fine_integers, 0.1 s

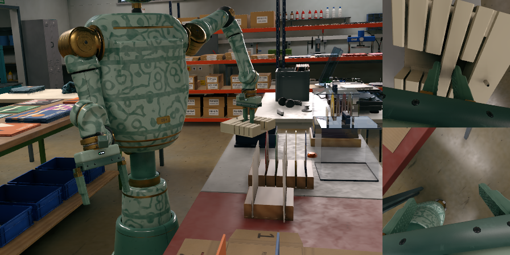R 374 -376 132, 30 0 -96, 0 -100 0, 110. L 35 581 127, -4 3 -100, -99 -12 4, 22. Base. Camera 1324 -907 524, -74 65 -21, 67 75 -4
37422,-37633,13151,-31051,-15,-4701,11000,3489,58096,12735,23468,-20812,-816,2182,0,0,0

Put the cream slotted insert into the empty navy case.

37427,-37646,13136,-31048,-14,-4698,11000,1926,63311,13597,25654,-18004,-1069,0,-9,18,2
